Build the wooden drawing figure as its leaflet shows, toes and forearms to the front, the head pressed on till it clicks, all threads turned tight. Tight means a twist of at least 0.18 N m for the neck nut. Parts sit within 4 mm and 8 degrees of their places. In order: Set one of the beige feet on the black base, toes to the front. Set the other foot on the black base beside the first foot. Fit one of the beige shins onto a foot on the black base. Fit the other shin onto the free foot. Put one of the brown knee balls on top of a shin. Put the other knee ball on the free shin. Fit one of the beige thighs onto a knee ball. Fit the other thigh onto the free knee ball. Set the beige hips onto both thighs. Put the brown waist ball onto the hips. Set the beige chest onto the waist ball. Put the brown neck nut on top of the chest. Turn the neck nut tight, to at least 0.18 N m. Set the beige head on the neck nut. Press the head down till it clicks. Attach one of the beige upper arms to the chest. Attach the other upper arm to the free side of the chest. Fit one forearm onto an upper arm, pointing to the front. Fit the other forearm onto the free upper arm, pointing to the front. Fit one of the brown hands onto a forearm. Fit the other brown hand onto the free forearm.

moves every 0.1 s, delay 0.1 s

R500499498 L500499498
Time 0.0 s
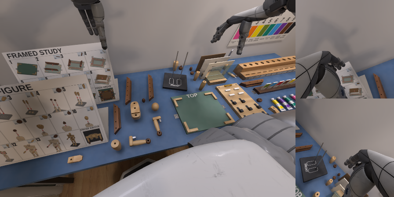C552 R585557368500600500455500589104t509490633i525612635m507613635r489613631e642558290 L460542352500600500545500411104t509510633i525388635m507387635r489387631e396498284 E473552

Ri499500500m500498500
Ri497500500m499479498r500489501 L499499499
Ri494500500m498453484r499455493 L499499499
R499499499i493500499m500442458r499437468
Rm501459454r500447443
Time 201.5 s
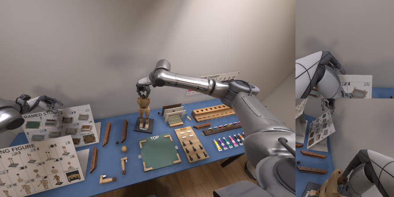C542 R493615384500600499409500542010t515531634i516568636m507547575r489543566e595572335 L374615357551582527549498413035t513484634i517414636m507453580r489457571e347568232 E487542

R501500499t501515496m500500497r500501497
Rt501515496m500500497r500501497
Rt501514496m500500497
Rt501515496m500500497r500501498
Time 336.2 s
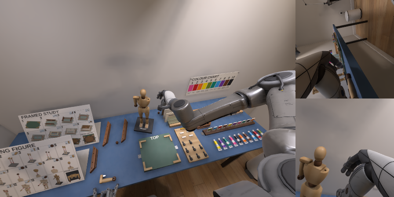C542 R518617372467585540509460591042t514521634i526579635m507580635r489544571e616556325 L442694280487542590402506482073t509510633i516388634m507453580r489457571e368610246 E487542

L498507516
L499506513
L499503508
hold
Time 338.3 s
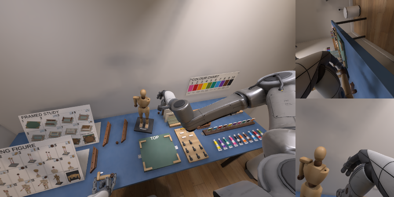C542 R518617372467585540509460591042t514521634i526579635m507580635r489544571e616556325 L441683291479547586403498477061t510503634i517398636m507453571r489456563e362601250 E487542

L499472528488490511500t500483502m500499497r500499498e496485513
L498472529488490512500t499483502e500486520
L498473528488489512500t499483502m500499499r499498499e505488527
L499473529488489512500t499483502
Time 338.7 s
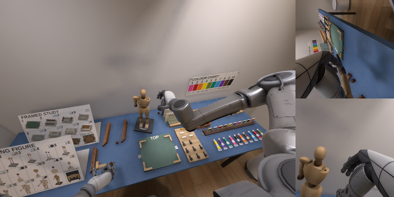C542 R518617372467585540509460591042t514521634i526579635m507580635r489544571e616556325 L439672302459556572409478465062t510503634i517398636m507452568r489454561e362595257 E487542

L499473529487489513500t499483501
L498474529487489513500t499483501
L498473529488489513500t499483502e519482545
L498473529488489512500t499484502e521478546
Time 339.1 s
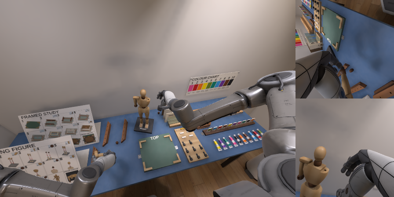C542 R518617372467585540509460591042t514521634i526579635m507580635r489544571e616556324 L437662313440558554420456459062t510503634i516398636m507452568r488453560e367589273 E487542

L498473529488489512500t499483502e524476545
L498474530488488512500t499483502e525475543
L498474530488488513500t499483502
L498475529488489512500t499483502
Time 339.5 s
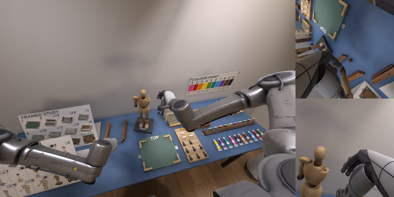C542 R518617371467585540509460591042t514521634i526579635m507580635r489544571e616556324 L435652324423554534436436458062t510503635i516398636m507452568r488453560e377579289 E487542

L498479524490491510500t499483502
L499484517493493507500t499483501
L499491508t499483501
L499496502499498501500t499483501
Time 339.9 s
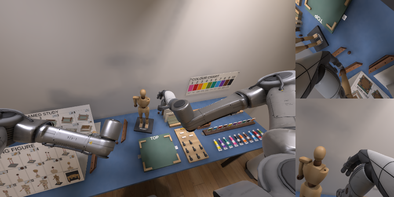C542 R518617371466585540509460591042t514521634i526579635m507580635r489544571e616556324 L435645331415549521447425460062t510503634i516398636m507452568r488453560e383572297 E487542

L498499499t499484502
Lt499484502
Lt499484502
Lt499483502
Lt499483502
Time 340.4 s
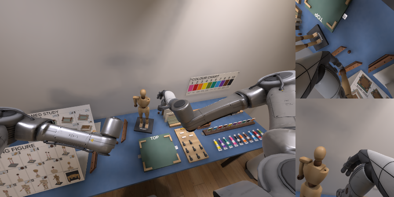C542 R518617371466585540509460591042t514521634i526579635m507580635r489544571e616556324 L434645331415548520448425460062t510503634i516398636m507452568r488453560e383572298 E487542

L499500499t499483502
Lt499483501
Lt499483501
Lt499483501
Lt499484502
Lt499484502 B500497500
Lt499483502 B500490500
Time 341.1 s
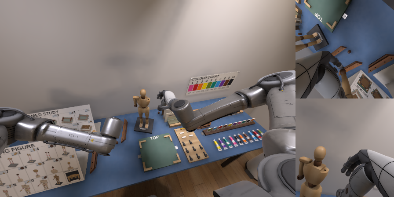C542 R518617371466585540509460591042t514521634i526579635m507580635r489544571e616556324 L434645331415548520448425460062t510503634i516398636m507452568r488453560e383572298 E487542

L500499499t499483502 B500480500
Lt499483502 B501468500
Lt499483502 B501457499
Lt499483501 B501449499
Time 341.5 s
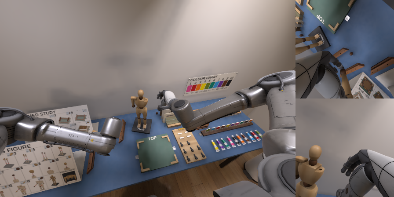C542 R519617371467585540509460591042t514521634i526579635m507580635r489544571e618556325 L435645332415549520447425460062t510503635i516398636m507452568r488453560e385572298 E487542

Lt499483501 B501442499
Lt499483501 B501437500
Lt499484502 B501434500
Lt499484502 B501433500
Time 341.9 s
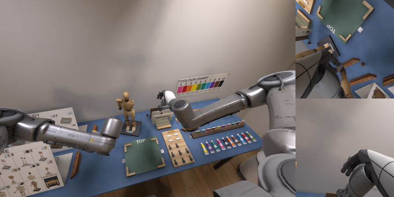C542 R519617371467585540509460591042t514521634i526579635m507580635r489544571e616556324 L434645332415548520448425460062t510503634i516398636m507452568r488453560e383572297 E487542

Lt499483502 B501433499
Lt499483502 B501437499
Lt499483502 B501442499
Lt499483502 B501449500
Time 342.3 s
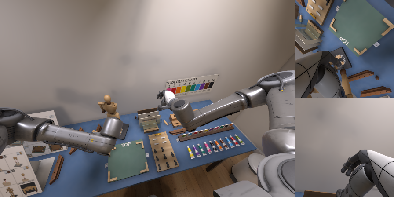C542 R518617371466585540509461591042t514521634i526579635m507580635r489544571e618556325 L434645331415548520448425460062t510503634i516398636m507452568r488453560e385572298 E487542

Lt499483501 B501457500
Lt499483501 B500467500
Lt499483501 B500478499
Lt499484502 B500489499
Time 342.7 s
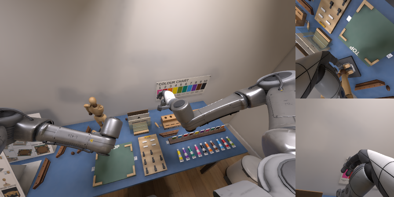C542 R518617371466585540509461591042t514521634i526579635m507580635r489544571e615556324 L433645331415548520448425460062t510503634i516398636m507452568r488453560e382572297 E487542

Lt499484502
Lt499483502
Lt499483502
Lt499483502
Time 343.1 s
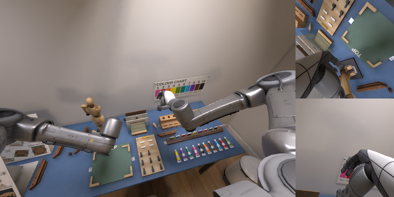C542 R518617371466585540509460591042t514521634i526579635m507580635r489544571e616556324 L434645331415549520448425460062t510503634i516398636m507452568r488453560e383572297 E487542

Lt499483501
Lt499483501
Lt499483501
Lt499484502
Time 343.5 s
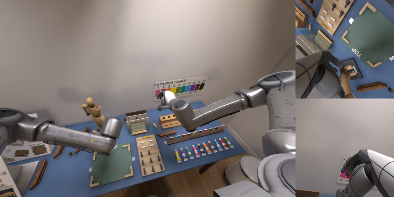C542 R518617371466585540509460591042t514521634i526579635m507580635r489544571e616556324 L434645331415548520448425460062t510503634i516398636m507452568r488453560e383572297 E487542

Lt499484502
Lt499483502
L500497501499499501500t499483502
L500493506497497503500t499483502
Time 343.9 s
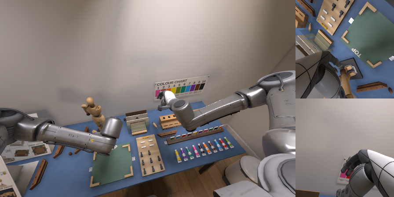C542 R518617371466585540509460591042t514521634i526579635m507580635r489544571e616556324 L434645331415548520448425460062t510503634i516398636m507452568r488453560e383572297 E487542

L499488514494495505500t499483501
L499484521492493508500t499483501
L499481525490491510500t499483501
L500479526489491510500t499484502e532477524
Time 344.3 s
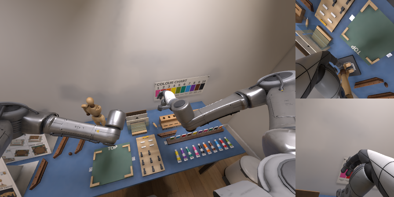C542 R518617371466585540509460591042t514521634i526579635m507580635r489544571e616556324 L433641337411543511456418463062t510503634i516398636m507452568r488453560e388569302 E487542

L499478526489491510500t499484502e535466525
L498478526489491510500t499483502e542462526
L498479526489490511500t499483502e546465523
L498479526490490510500t499483502e547470519
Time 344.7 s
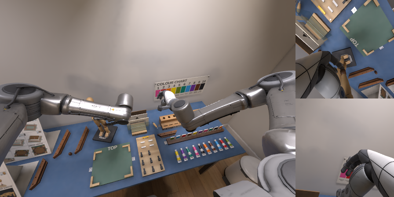C542 R518617371466585540509460591042t514521634i526579635m507580635r489544571e616556324 L433631348404527491476407474062t510503634i516398636m507452568r488453560e407553314 E487542

L498479526490490510500t499483501e549479516
L497479525490491510500t499483501e549487512
L498483523490492509500t499483501e547497509
L498491518493494507500t499484502e538510506
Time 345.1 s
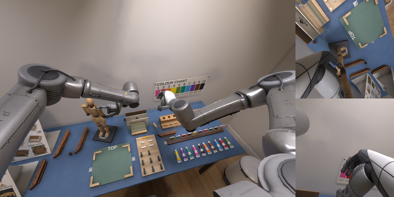C542 R518617371466585540509460591042t514521634i526579635m507580635r489544571e616556324 L432623357404512476491402484062t510503634i516398636m507452568r488453560e421547318 E487542

L498502512495496505500t499484502e528520503
L498512504t499483502e517521501
L499516499t499483502
L499509498t499483501
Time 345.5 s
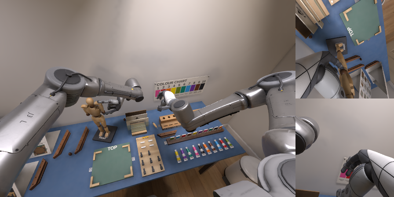C542 R518617371466585540509460591042t514521634i526579635m507580635r489544571e616556324 L431624363405502468500400493062t510503634i516398636m507452568r488453560e433553319 E487542

Lt499483501
Lt498483501
Lt498484502
Lt498484502
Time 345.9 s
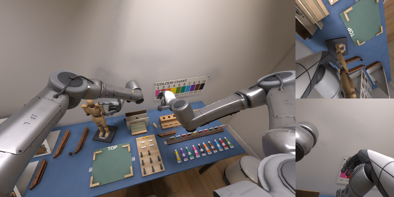C542 R518617371466585540509460591042t514521634i526579635m507580635r489544571e616556324 L432625363405503469500400492062t510503634i516398636m507452568r488453560e433554320 E487542

Lt498483502
L499499497t498483501
Lt498483501
Lt498483501
Lt498483502
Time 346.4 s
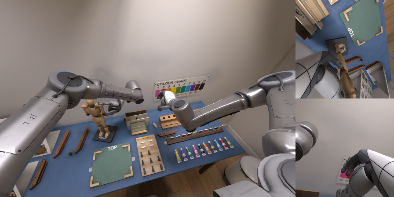C542 R518617371466585540509460591042t514521634i526579635m507580635r489544571e616556324 L432625363405503469500400492062t510503634i516398636m507452568r488453560e433553320 E487542

Lt498484502
Lt498483502
L499499498500499499500t498483501
L500500498500499498500t498483501
L500501498t498483501
L499503498t498483502
L499504498t498483502
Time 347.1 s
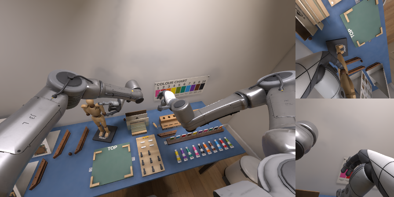C542 R518617371466585540509460591042t514521634i526579635m507580635r489544571e616556324 L432626362405504468498400492062t510503634i516398636m507452568r488453560e433554319 E487542

L499505498t498483502
Lt498483501
Lt498483501
Lt498483501
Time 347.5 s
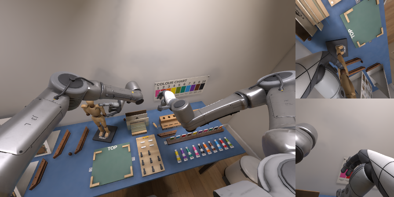C542 R518617371466585540509460591042t514521634i526579635m507580635r489544571e616556324 L432628362405504468498400492062t510503634i516398636m507452568r488453560e433555319 E487542

Lt498483502
Lt498483502
L499501498t498483502
L499503498t498483501
L499505498t498483501
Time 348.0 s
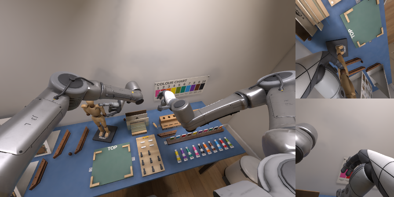C542 R518617371466585540509460591042t514521634i526579635m507580635r489544571e616556324 L432628362405504468498400492062t510503634i516398636m507452568r488453560e433555319 E487542

L499504499t498483501
L499503499t498483502i501516502
Lt498483502
Lt498484502
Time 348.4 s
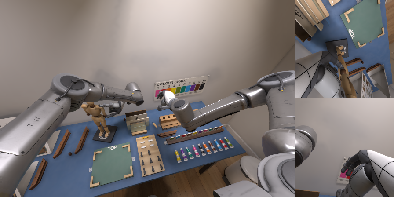C542 R518617371466585540509460591042t514521634i526579635m507580635r489544571e616556324 L432630362405504468498400492062t510503634i517398636m507452568r488453560e434557319 E487542

Lt498484501
Lt498486501i500514501
Lt499494501i500506501
L500499498t500501500i500499500
L501499499
L502499499i500499500
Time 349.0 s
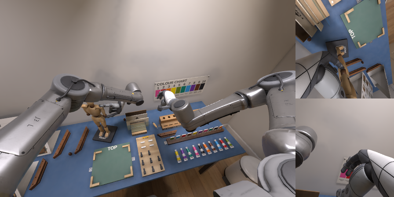C542 R518617371466585540509460591042t514521634i526579635m507580635r489544571e616556324 L432630362405504468498400492064t510504634i517396636m507452568r488453560e434557319 E487542

L507499501t500501500
L513498503t500502500i500498500
L520495505t499503500i500497500
L523491506i500495499m500501504r500502504
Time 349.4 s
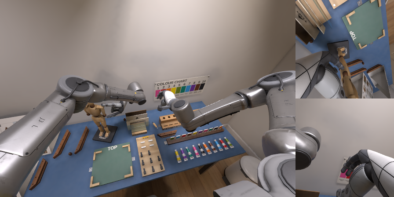C542 R518617371466585540509460591042t514521634i526579635m507580635r489544571e616556324 L437629364405504468498400492068t509507634i517393636m507452568r488453560e439559319 E487542

L520480505t500503500i500496499m500502507r501503507
L512466502i500497499m500502508r501503507e511482502
L503456500t500502499m500500507r500501506e500470502
L499454498m500499505r500500504e498466502
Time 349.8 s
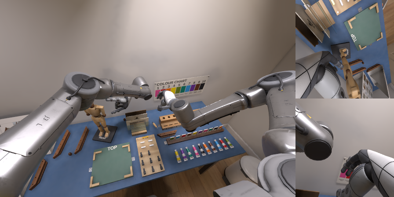C542 R518617371466585540509460591042t514521634i526579635m507580635r489544571e615556324 L443618366405504468498400492071t509509633i517390635m507454577r489457568e442552320 E487542

L498460498t500501500i499498499r500500503e502469500
L499469498e505474498
L500482498m500500501
hold
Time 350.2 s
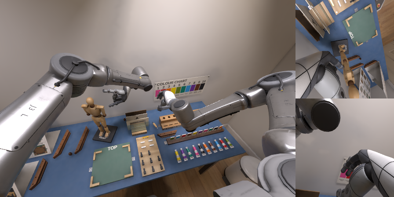C542 R518617371466585540509460591042t514521634i526579635m507580635r489544571e616556324 L443605366405505468498400492072t509510633i516391635m507453579r489457571e442541320 E487542

L499498499
hold
hold
B500497498
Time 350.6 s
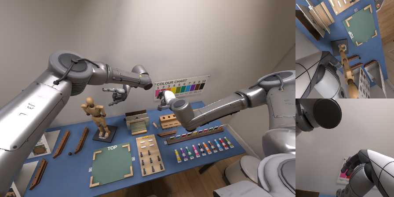C542 R518617371466585540509460591042t514521634i526579635m507580635r489544571e616556324 L443604366405504468498400492072t509510633i516392635m507453580r489457571e443539320 E487542

B500491494
B500483489
B501475484
B501467479
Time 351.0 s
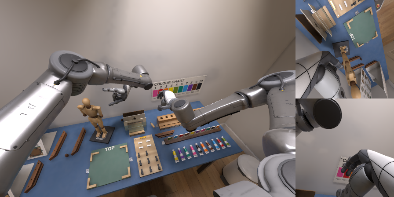C542 R519616371467585540509460591042t514521634i526579635m507580635r489544571e617556324 L444604366405505468498400492072t509510633i516392635m507453580r489457571e444539320 E487542

B500459474
B500453470
B500448466
B500444463
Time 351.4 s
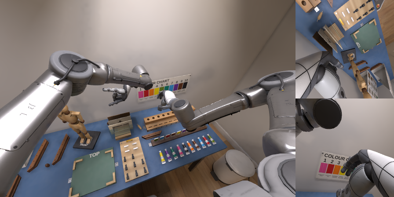C542 R519617371467585540509460591042t514521634i526579635m507580635r489544571e616556324 L443604366405504468498400492072t509510633i516392635m507453580r489457571e443539320 E487542

B499440461
B499436459
B499435458
B499434457
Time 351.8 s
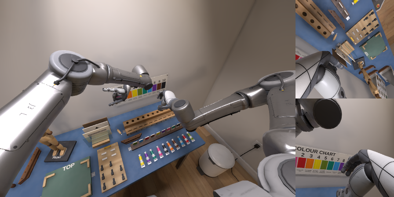C542 R519617371466585540509461591042t514521634i526579635m507580635r489544571e616556323 L443604366405504468498400492072t509510633i516392635m507453580r489457571e443539319 E487542

B499435457
B500436458
B500438460
B500441462
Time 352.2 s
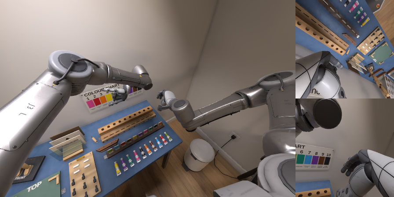C542 R518617371466585540509461591042t514521634i526579635m507580635r489544571e615556324 L443604366405504468498400492072t509510633i516392635m507453580r489457571e442539319 E487542

B499446465
B500451468
B500457472
B500464477
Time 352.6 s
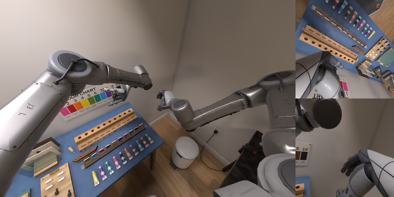C542 R518617371466585540509461591042t514521634i526579635m507580635r489544571e611556324 L443604366405504468498400492072t509510633i516392635m507453580r489457571e438539318 E487542

B500471481
B501478486
B501487491
hold
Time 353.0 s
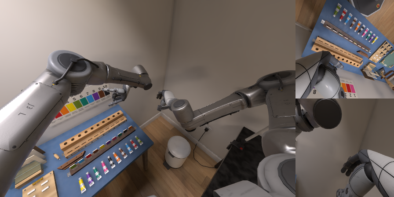C542 R517617371466585540509461591042t514521634i526579635m507580635r489544571e614556324 L442604366405504468498400492072t509510633i516392635m507453580r489457571e441539319 E487542

hold
hold
hold
hold
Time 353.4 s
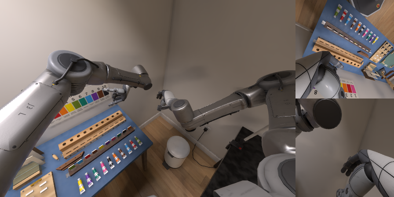C542 R518616371467585540509460591042t514521634i526579635m507580635r489544571e616556324 L443604366405505468498400492072t509510633i516392635m507453580r489457571e443539320 E487542

L501499498t500499501i500498500
R500499499 L495503497503497502500t501494501i500502500
L487506495506493504500t502490501i500506500
L481510493508489507500t502490500i500509500
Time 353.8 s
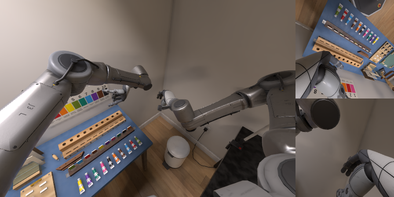C542 R518617371466585540509460591042t514521634i526579635m507580635r489544571e615556324 L441606366407503464501401488065t509505635i516394636m507453580r489457571e441540320 E487542

L479513492510487508500t501494499i500509500
L479514491511486509500t501496499i500509500
L478513491511485510500t501494500i500510500
L478514491511485510500t502491500i500511500
